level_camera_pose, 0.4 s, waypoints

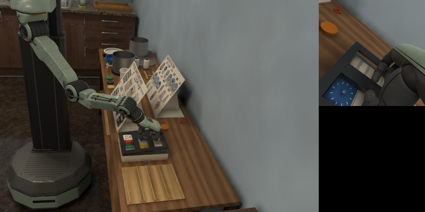R 53 868 1162, 5 100 0, 97 -5 25, 9, tips 24 36 129, 24 75 130, 8 54 76, -13 52 67. Base. Camera 927, 6 49 87, 99 -12 0
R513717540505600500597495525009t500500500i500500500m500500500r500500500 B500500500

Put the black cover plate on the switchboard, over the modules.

R514718540505600500597495525000t501511496i502490496m500499500r500499501
